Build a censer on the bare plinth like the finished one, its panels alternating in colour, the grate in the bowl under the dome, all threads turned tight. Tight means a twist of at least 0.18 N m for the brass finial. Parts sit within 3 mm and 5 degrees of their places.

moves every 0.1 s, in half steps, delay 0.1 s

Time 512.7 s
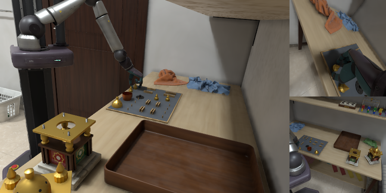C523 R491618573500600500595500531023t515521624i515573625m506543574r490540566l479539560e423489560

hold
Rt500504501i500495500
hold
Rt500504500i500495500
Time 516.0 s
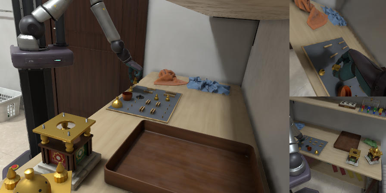C523 R490600546500600500599500514010t515529624i516563625m507545563r490543556l478542550e419472543

R487470354500528500500e498474444
R485470355500530500500e496474442
R483472355498530500500e495476438
R483472355500530500500e494476428
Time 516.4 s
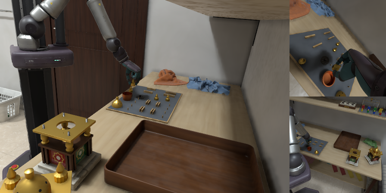C523 R488596522500600500600500497010t515529624i516563625m507545563r490543556l478542550e418468533

R481472355498528500500e493478424
R481470355500528500500
R479470355498528500500
R477470356500530500500
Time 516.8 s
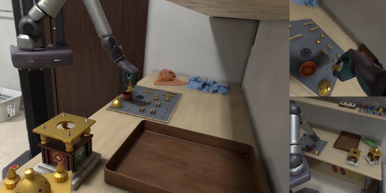C523 R486592501500600500599500483010t515529624i516563625m507545563r490543556l478542550e417465523

R477470356498530500500
R475470356500530500500
R473470356498530500500
R471470357500530498500
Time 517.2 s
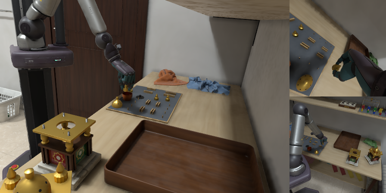C523 R483587477499600500594500466010t515529624i516563625m507545563r490543556l478542550e414462508

R472470359500528498500
R470470359500528498500
R469470357498530500500
R467468357498530500500
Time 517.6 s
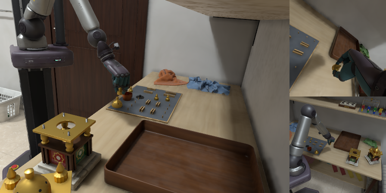C523 R478582451500600500586500449010t515529624i516563625m507545563r490543556l478542550e406461490

R467470357500530500500
R465470357500530500500e445514411
R463470358500530500500e448518417
R462470360500530498500e453520428
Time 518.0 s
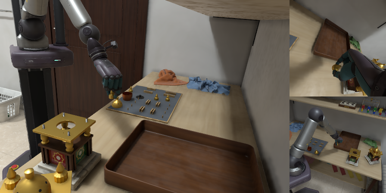C523 R474578430500600500578500437010t515529624i516563625m507545563r490543556l478542550e400462479

R462468360498528498500
R460470360500528498500
R458470361498528500500
R459476371500528500500
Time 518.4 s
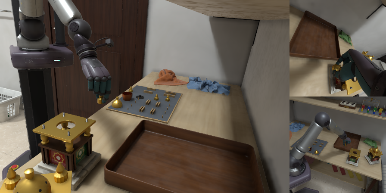C523 R467573404500600499565500424010t515529624i516563625m507545563r490543556l478542550e391466465

R464486390500524500500
R472504419500518500500
R481524452
R491530479
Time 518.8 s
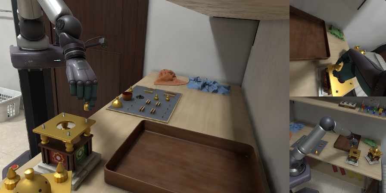C523 R462573389500600500556500417010t515529624i516563625m507545563r490543556l478542550e390471459

R495522495
hold
hold
hold
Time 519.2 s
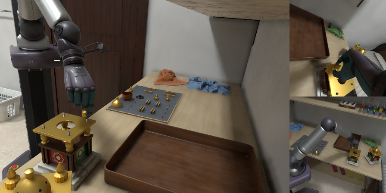C523 R462576388500600499555500417010t515529624i516563625m507545563r490543556l478542550e391472458

hold
hold
hold
R498498502
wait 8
R498500502
R498504502
R498508502
R498512502
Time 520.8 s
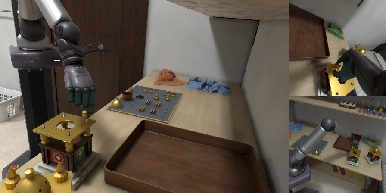C523 R462576388500600499555500417010t515529624i516563625m507545563r490543556l478542550e391472458

R498512502t502511497i501490497
R498512502500502498500
R498512500
R498512500
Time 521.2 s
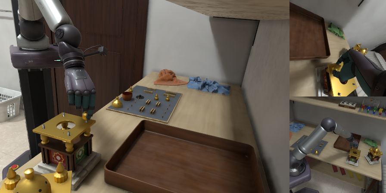C523 R462579388500600499555499416010t516530624i515563625m507545563r490543556l478542550e393473458

R498510500
hold
hold
hold
